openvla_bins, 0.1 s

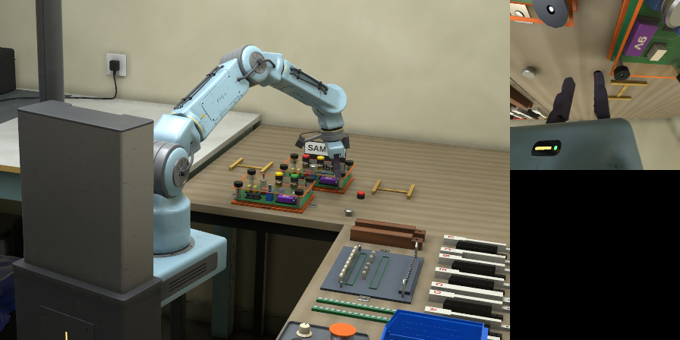R 227 -3 2379, 13 95 30, -3 -30 95, 31. Base. Camera 775, 4 -95 -30

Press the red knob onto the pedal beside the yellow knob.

143 132 130 130 119 118 109 128 128 128
